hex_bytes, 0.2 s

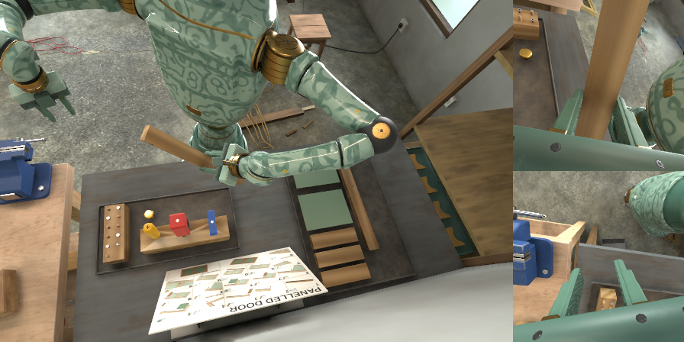R -488 685 477, 0 100 -1, 83 0 55, 42. L -70 739 372, -72 59 35, 24 -25 94, 39. Base. Camera 961, 10 90 43, 99 -11 0

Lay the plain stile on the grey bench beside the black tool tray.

8008008008008008009E89EC7CCA0280B93E5DEBBC800800800
